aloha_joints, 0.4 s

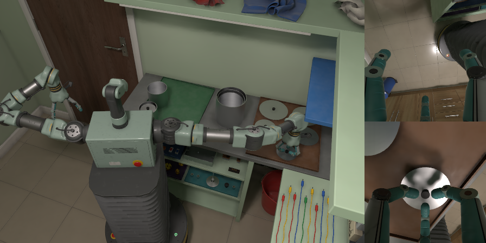R joints 90 102 -102 47 -111 97 -60, 125 -825 26, 0 0 -100, -91 42 0, 27, tips 0 -22 133, 18 10 132, -19 11 133. L joints 120 80 -92 132 -117 136 -85, 294 368 211, 0 0 -100, 0 -100 0, 142, tips 0 82 147, 71 -41 147, -71 -41 147. Torso joints 305. Base. Camera -857 -299 1351, 68 2 -74, 0 -100 -3
[2.102, 1.393, -1.606, 2.306, -2.050, 2.369, -1.484, 1.00, 0.000, 0.082, 0.147, 0.071, -0.041, 0.147, -0.071, -0.041, 0.147, 1.569, 1.778, -1.788, 0.815, -1.932, 1.693, -1.052, 0.19, 0.000, -0.022, 0.133, 0.018, 0.010, 0.132, -0.019, 0.011, 0.133, 0.305, 0.000, 0.000, 0.000]

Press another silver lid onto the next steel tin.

[2.102, 1.392, -1.606, 2.306, -2.050, 2.369, -1.483, 1.00, 0.000, 0.082, 0.147, 0.071, -0.041, 0.147, -0.071, -0.041, 0.147, 1.592, 1.767, -1.874, 0.797, -1.860, 1.632, -1.039, 0.09, 0.000, -0.014, 0.133, 0.012, 0.006, 0.133, -0.011, 0.006, 0.133, 0.305, 0.000, 0.000, 0.000]
